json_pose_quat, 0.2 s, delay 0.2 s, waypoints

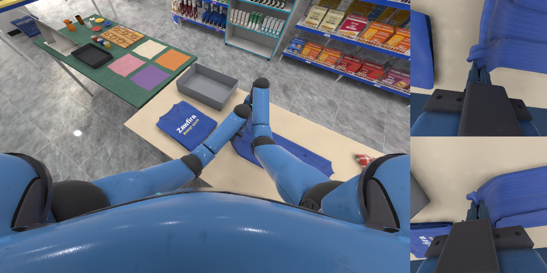R 633 -271 111, 0 0 -100, -56 -83 0, 8. L 465 -159 112, 0 0 -100, -55 -83 0, 8. Base. Head 0 62. Camera 97 2 810, 47 0 -88, 0 -100 0
{"right": {"position": [0.633, -0.271, 0.111], "rotation": [0.001, 0.956, -0.292, 0.001], "gripper": 0.008}, "left": {"position": [0.465, -0.159, 0.112], "rotation": [0.000, 0.957, -0.289, -0.002], "gripper": 0.008}, "base": [0.000, 0.000, 0.000], "head": [0.002, 1.083]}

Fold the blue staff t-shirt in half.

{"right": {"position": [0.632, -0.272, 0.112], "rotation": [0.001, 0.957, -0.291, 0.001], "gripper": 0.005}, "left": {"position": [0.465, -0.161, 0.112], "rotation": [-0.001, 0.957, -0.291, 0.002], "gripper": 0.004}, "base": [-0.030, -0.044, 0.000]}
